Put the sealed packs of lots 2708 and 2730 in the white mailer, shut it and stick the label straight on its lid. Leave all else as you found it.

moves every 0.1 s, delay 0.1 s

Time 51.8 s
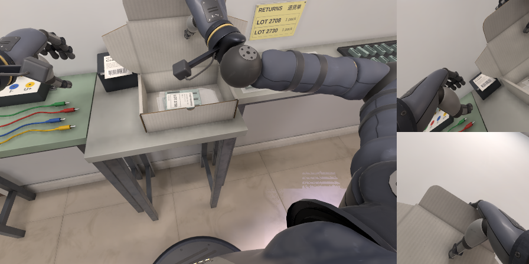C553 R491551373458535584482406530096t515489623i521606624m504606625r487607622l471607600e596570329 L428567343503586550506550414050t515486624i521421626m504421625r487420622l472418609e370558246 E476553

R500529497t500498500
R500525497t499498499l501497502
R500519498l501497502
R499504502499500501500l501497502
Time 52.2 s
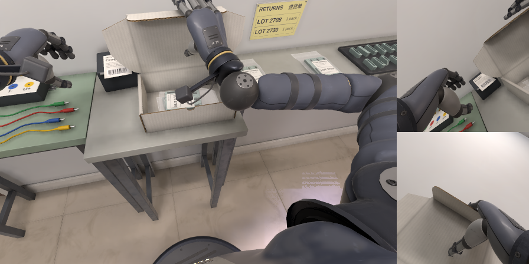C553 R491561370457535584483406530096t516489623i521606624m504606625r487607622l471605602e597575327 L428568343503586550506550414050t515486624i521421626m504421625r487420622l472418609e370558245 E476553

R499487507497500500500t500509501i500492501m500496500r500496500l501499500e499489504
R504471511495500498500t500518502i500484502m500488500r500488500l500501499e503479503
R513465513493501497500i500485501m500488500e509472499
R529476511493501498500t500514500i500488500m500488500r500489500
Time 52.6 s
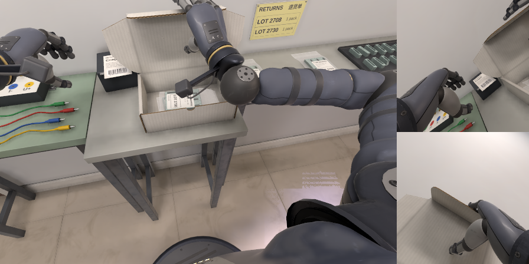C553 R492554373458540582481408535082t515500624i521594626m504599625r488599622l473601604e599567327 L428568343503587550506550414050t515486624i521421626m504421625r487420622l472418609e370558245 E476553

R543490510493501498500t500511500i500490500m500488500r500489500
R550498508493501498500t500505500i500490500m500488500r500488500
R551499508493502498500t500505500i500496500m500489500r500489500 L501499501
R550500508493502498500i500497500m500495500r500495500 L503498510501500500500
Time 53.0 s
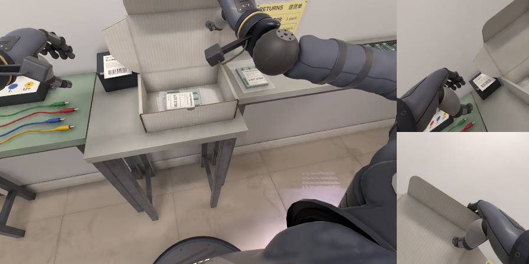C553 R510550377461550578479413545056t515512625i521581626m504584625r488585622l473601604e615558312 L428568343503587550506550414050t515486624i521421626m504421625r487420622l472418609e370558245 E476553

R549501510492501497500t500502500m499500500r500496500l500498501 L506495520503500500500
R545504514490502497500t500511499i500492499m500499499 L512492532505500500500
R538508518488502496500t500502500i500498500m500498500l500493503 L515490542506500500500
R521513523486502495500t500511498i500494499m500494499l500488504 L516489547506500501500
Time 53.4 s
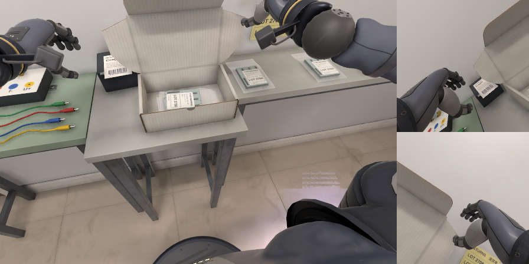C553 R530552382466561571477421557046t515518624i521577625m504581625r488580622l473597606e624553297 L432565354503584554506554416050t515486624i521421626m504421625r487420622l472418609e375559256 E476553

R505516526485502495500t500495500i500503500m500499500l499488503 L515489545506499501500e522499534
R494517523486501496500i500503500l499493501 L512491535505499500500e518497526
R492513517489501497500l499497500e486508524 L509494524504500500500
R495507509494501498500l499500498 L504497512503500500500
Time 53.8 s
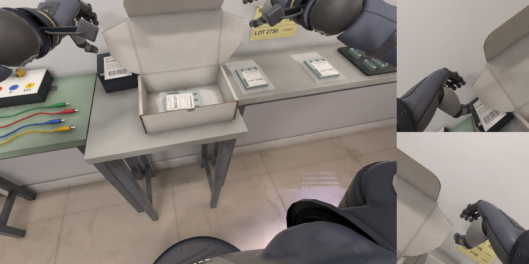C553 R533559392471577557474436572047t515516624i521578625m504579625r488580622l473581611e620555306 L438561371502580560506560420050t515486624i521421626m504421625r487420622l472418609e383557267 E476553

L501497503
R500501499
hold
R499500500 L501500501
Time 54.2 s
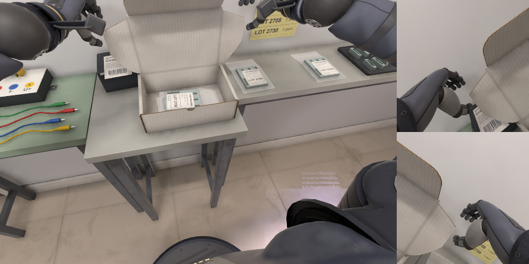C553 R532560393473579555473439574049t515514624i521579625m504579625r488580622l472581609e619556307 L439560373502579562506562422050t515486624i521421626m504421625r487420622l472418609e383558268 E476553

R493500500 L506500502
R488499498 L512500502
R490500491 L512500496
R496501484 L509500487
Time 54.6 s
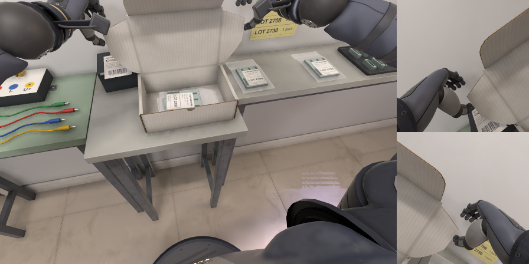C553 R529560392473579555474439574049t515514624i521579625m504579625r488580622l472582609e618556309 L442560373502579562506562421050t515486624i521421626m504421625r487420622l472418609e385558270 E476553

R500501479 L508500481
R500502478 L508502479
R499504479t504499501 L509504481t504500500
R497505480t505499501 L511505482499500500500
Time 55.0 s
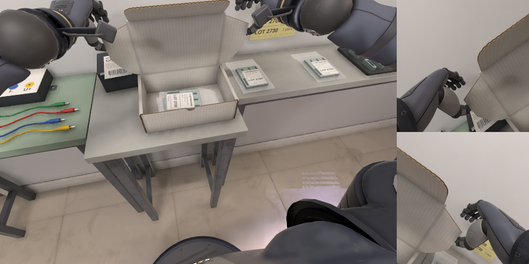C553 R529561385473579556473438574049t511515624i521579625m504579625r488580622l472582609e621555304 L444561366501578562506562422050t511486624i521421626m504421625r487420622l472418609e383560268 E476553

R494506480497499499500t507499501 L514506484496500500500t507500501
R491507481494499498500t509500500 L516506486493501499500t508500501
R489507485491497498500 L516506491491504497500t509500501
R489507490489494499500t508500500 L515506495490506496500e503493504
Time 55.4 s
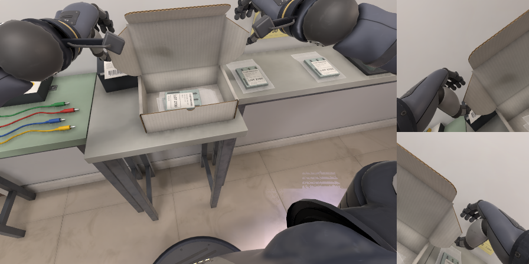C553 R527563377474582551471443577050t513514624i521579625m504579625r488580622l472582609e621555305 L450563360503582557505557418050t513486624i521421626m504421625r487420622l472418609e384559269 E476553

R488505494488490502500 L513506499490510494500t507500500e501494501
R489503496488487504500 L512504501491513492500
R490503497489485505500 L510503501492514490500
R490502497490485507500 L510502501494515489500t502499500
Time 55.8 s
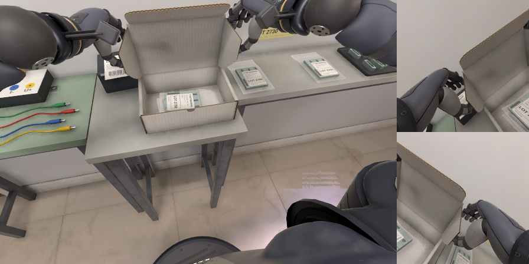C553 R522566373465588531460456580050t517514624i521579625m504579625r488580622l472582609e620555305 L456566358518588543496544410050t518486624i521421626m504421625r487420622l472418609e384559268 E476553

R491502497491485508500t502500501 L510501501495515489500
R491502496492485508500 L510501500496516489500t501499500
R491502497492485508500t501501500 L509501500497516489500t500499500i500502500
R490502498492484508500t501502500 L508502502496515489500t500498500
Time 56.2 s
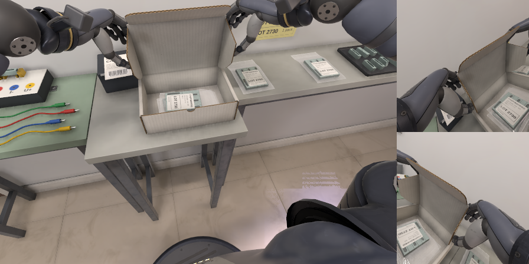C553 R518567371451587510446461575052t517512625i521580625m504579625r488580622l472582609e620555306 L460567358541586529482539410052t517487625i521419626m504421625r487420622l472418609e383562267 E476553

R490502499491484508500t499504499i500498500r500495500l500495500 L509502503495515490500t499498500i500501500r500502500l500503500
R491503499491485507500t499511499i500495500m500498500 L510503503495515490500t499493500i500503500m500501500r500505500l500505500
R493508493493488506500t499517498i500492500m500497500 L510509497496513492500t500488499i500506500m500503500
R496515487495491505500t501516498i500491499m500496500 L508517490497509494500t501483497i501509499m500504499
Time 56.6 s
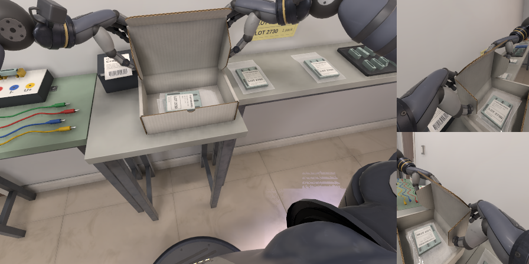C553 R514568370442581488435463566049t515515624i520580625m504578625r488575622l472577609e617558310 L464568359558580513468537413052t515487625i520419626m504421625r487423622l472421609e386568270 E476553

R499523483497495502500t501510499m500496500r500498500l500498500 L506524485t501487498i501507499
R501529483499498500500t501503500m500497500r500496500l500495500 L505529484t501493499i500507499m500503500r500503500l500504500
R502529488t501500500i501496500r500496500 L503529488t500499501i500505500r500504500
R502525493t500499500i500497500 L502526494t500501501i500503500
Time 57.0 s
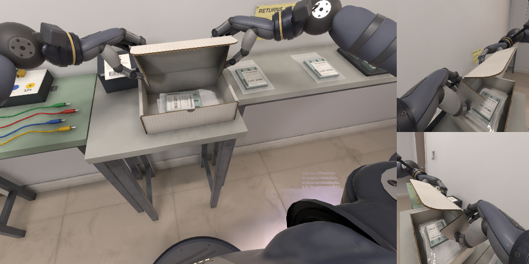C553 R514578364440578482432463563037t515522624i520575625m504574625r488572622l472574609e619558307 L467577353562578509465537414039t516478623i521423625m504425625r487426622l472425609e385575266 E476553

R506512502t500499500i500499500 L501517498499501500500i500501500
R511497507m500500501 Lt501499500m500501500
R516480504501501499500t500501500i500501500 L500505500499500501500t500499499i500499500m500501500
R517467497503503498500t500495500i500506500m500506500r500509500l500510500
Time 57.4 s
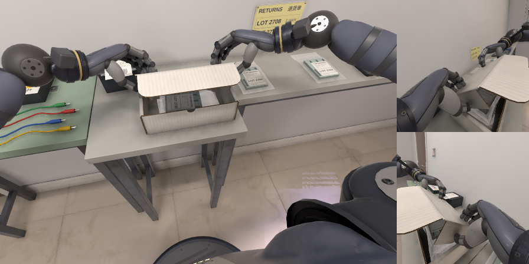C553 R517580365441579482432463563040t515519624i521574625m504574625r488571622l472572609e621557304 L467582352562578509464538415042t515482625i521425625m504424625r487428622l472426609e385577265 E476553

R515460488504504497500i500505501 Lt500499500m499500500
R512459482504504497500t500495500e509492483 Lr500501500
R506460478504504497500m500501500e507496485 Lm500501500e499496501
R500464477504504497500
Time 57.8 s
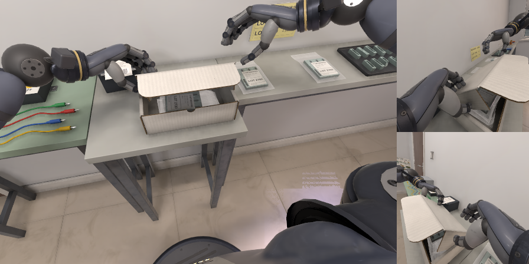C553 R523562359443582490434462565050t515514624i521579626m504580625r488579622l472582609e625552297 L467581352562578509464538415044t514483624i521424625m504423625r487427622l472426609e384576265 E476553

R495473480504503497500 Li500499500
R494485485503502498500
R496493493502501499500 Lt501499500
hold
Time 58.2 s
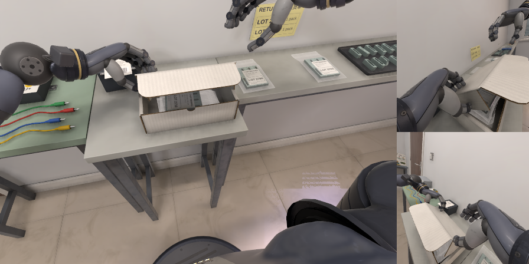C553 R522552352446584497436461566050t515514624i521579626m504579625r488580622l472582609e625551296 L467581352562578509464538415045t514483625i521423625m504423625r487427622l472426609e384575265 E476553

hold
R500500500
R498500500
R490502496
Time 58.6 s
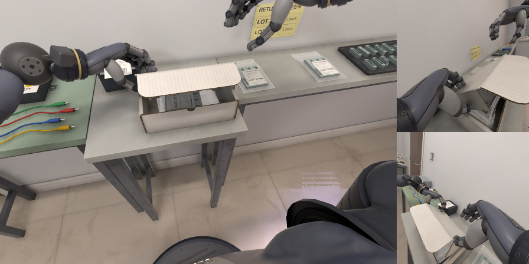C553 R521552351446584497436461566050t515514624i521579626m504579625r488580622l472582609e625551296 L467581352562578509464538414045t515484624i521423625m504424625r487427622l472426609e384575265 E476553

R480504492
R467506488
R459508484
R456510482
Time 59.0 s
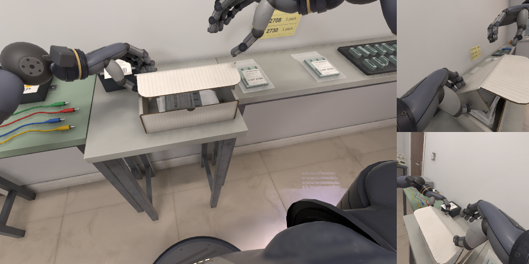C553 R509555346446584497435461566050t515514624i521579626m504579625r488580622l472582609e620554305 L467581352562578509464538414045t515484624i521423625m504424625r487427622l472426609e384575265 E476553

R460512482
R474517483
R488521486
R497521492
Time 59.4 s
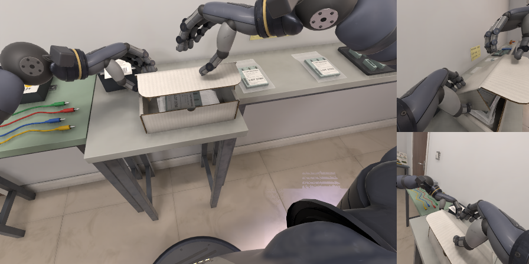C553 R497562339446584497435461565050t515514624i521579626m504579625r488580622l472582609e614557313 L467581352562578509464538415045t515484625i521423625m504423625r487427622l472426609e384575265 E476553

R500520498 L500502500
R501518500 L491498502
R500515501 L483494505499501501500
R500509500 L482492512500505505500
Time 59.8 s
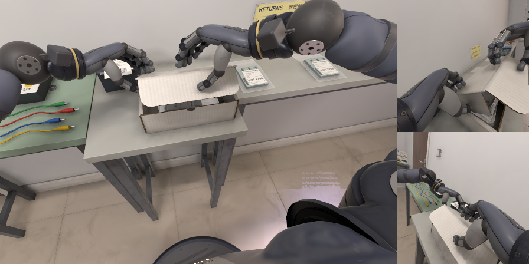C553 R497569338446584497435461566050t516514624i521579626m504579625r488580622l472582609e616558311 L464580353561579508464537414045t515484625i521423625m504425625r487428622l472426609e384575265 E476553

R500504500 L488492519501509509500t500502500i500498500m500496500r500492500l500492500
L495495523502512511500
L501497522503513512500
L505499520503513513500
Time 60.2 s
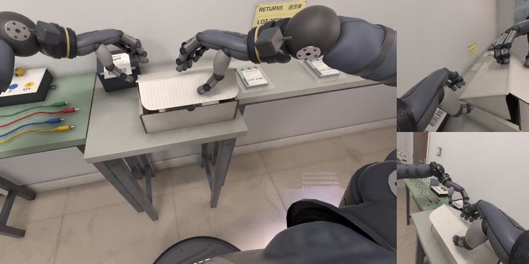C553 R497570338446584497435461566050t516514624i521579626m504579625r488580622l472582609e616558311 L460579361550587501445532423049t515485625i521421625m504421625r487421622l472419609e391570275 E476553

Rt498501501 L507500519503513513500
L510502518504513513500
Rt497501501 L513504516504512513500
L516506513505512513500
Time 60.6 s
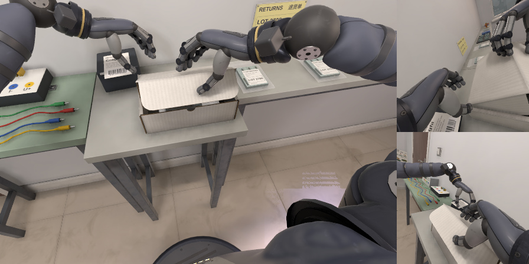C553 R497570338446584497435461566050t516514625i521579626m504579625r488580622l472582609e616558311 L464580369532595497426523437049t515486625i521421625m504421625r487420622l472419609e404562286 E476553

Rt497500500 L519508512506512512500
Rt497500499 L521509511506512512500
L521510511506512512500
L522510510506513512500e531484512
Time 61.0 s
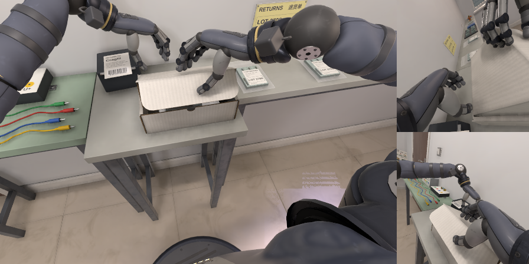C553 R497570338446584497435461566050t515514625i521579626m504579625r488580622l472582609e616558311 L472584374514599501413513453049t515486625i521421625m504421625r487420622l472419609e417558293 E476553

Re500499500 L522510509506512512500e531481511
L521512508505510511500e529485507
R500500501 L520515505505509509500e524493506
R499503504 L517516501e512497504
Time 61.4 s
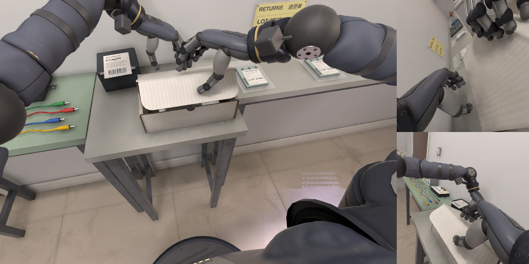C553 R497570338446584497435461566050t515514624i521579626m504579625r488580622l472582609e616558311 L480589377499600507405501469049t515486625i521421625m504421625r487420622l472419609e429552296 E476553

R498507507 L511515497
R497510510t497501499 L505509497500500500500
R498512512
R498510512t497503499 L501501500
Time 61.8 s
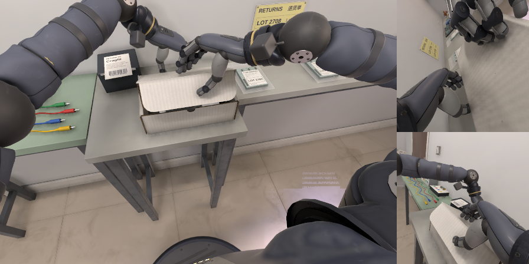C553 R496574342446584497435461566052t516512624i521579626m504579625r488580622l472582609e615559312 L483594377497600508405500470050t515486625i521421625m504421625r487420622l472419609e430553297 E476553

R498509512 Lt501500500
R497507511t495504500 Li500499501
R498506510t495505500
Rt494505500
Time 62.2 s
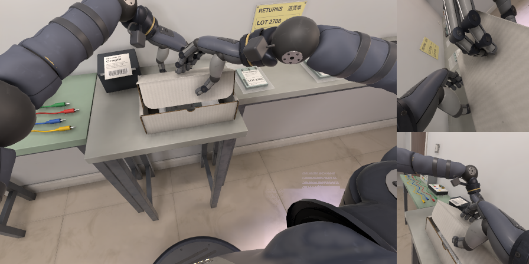C553 R495576346446584497435461566052t517512624i521579626m504579625r488580622l472582609e614560314 L483594377497600508405500470050t515486624i521421626m504421625r487420622l472419609e430553297 E476553

R499502503t494506500
hold
Rt494506500
Li501500499
